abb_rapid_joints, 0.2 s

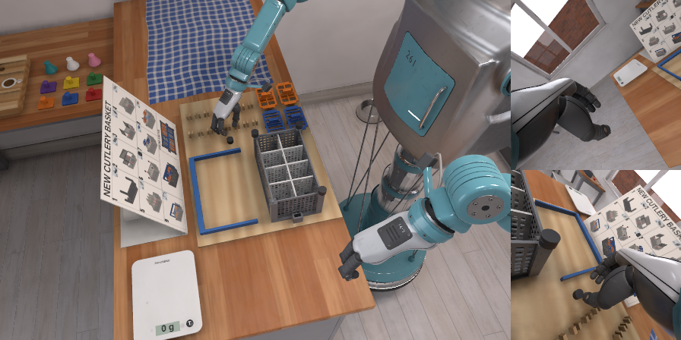R joints 71 43 -96 78 64 -32 24, 559 -235 85, 0 0 -100, 91 42 0, 29, tips 15 25 124, 21 69 125, 4 69 125. L joints 87 73 -64 105 76 -80 30, 480 390 393, 0 0 -100, -100 1 0, 40, tips 15 -19 124, 21 -74 125, 4 -74 125. Torso joints 497. Base. Camera 706 564 1027, -15 -54 -83, -94 34 -5
T_ROB_R: MoveAbsJ [71.2,43.4,-96.5,78.4,63.5,-32.0,23.9], vmax, fine, tool0;
T_ROB_R: g_MoveTo 29.1;
T_ROB_R: Set_thumb [14.9,24.9,124.1];
T_ROB_R: Set_index [21.0,68.8,125.0];
T_ROB_R: Set_middle [4.5,69.3,125.2];
T_ROB_L: MoveAbsJ [87.1,73.0,-63.6,104.9,75.8,-79.7,30.1], vmax, fine, tool0;
T_ROB_L: g_MoveTo 40.0;
T_ROB_L: Set_thumb [14.8,-19.1,124.2];
T_ROB_L: Set_index [21.0,-73.9,125.2];
T_ROB_L: Set_middle [4.2,-74.3,125.4];
Set_torso [497.2];
Set_base [0.0,0.0,0.0];

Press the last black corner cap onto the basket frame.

T_ROB_R: MoveAbsJ [68.6,41.4,-96.6,74.2,64.2,-29.0,21.7], vmax, fine, tool0;
T_ROB_R: g_MoveTo 28.7;
T_ROB_R: Set_thumb [15.0,24.8,124.2];
T_ROB_R: Set_index [21.1,68.0,124.9];
T_ROB_L: g_MoveTo 39.9;
T_ROB_L: Set_thumb [14.6,-18.8,124.0];
T_ROB_L: Set_index [21.0,-74.1,125.2];
T_ROB_L: Set_middle [4.3,-74.5,124.9];
